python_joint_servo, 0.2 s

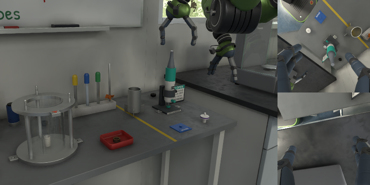R joints 0 39 37 0 -116 0, 600 -221 145, 0 0 -100, 100 0 0, 126, tips 0 -75 146, 12 74 147, -12 74 147. L joints -24 22 94 -32 -97 -124, 586 56 309, -5 -5 -100, 75 66 -7, 100, tips 0 59 145, 12 -58 147, -12 -58 147. Torso joints 816. Base. Camera -256 707 436, 83 -48 -31, -49 -87 3
right.servo_j([0.000, 0.675, 0.654, 0.000, -2.026, 0.000])
right.gripper.move(0.126)
right.move_thumb(0.000, -0.075, 0.146)
right.move_index(0.012, 0.074, 0.147)
right.move_middle(-0.012, 0.074, 0.147)
left.servo_j([-0.411, 0.386, 1.632, -0.566, -1.692, -2.169])
left.gripper.move(0.100)
left.move_thumb(0.000, 0.059, 0.145)
left.move_index(0.012, -0.058, 0.147)
left.move_middle(-0.012, -0.058, 0.147)
torso.move(0.816)
base.move(0.000, 0.000, 0.000)

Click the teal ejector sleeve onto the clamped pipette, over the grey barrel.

right.servo_j([0.000, 0.680, 0.643, 0.000, -2.021, 0.000])
left.servo_j([-0.423, 0.279, 1.799, -0.581, -1.749, -2.197])
left.gripper.move(0.101)
left.move_index(0.012, -0.059, 0.147)
left.move_middle(-0.012, -0.059, 0.147)
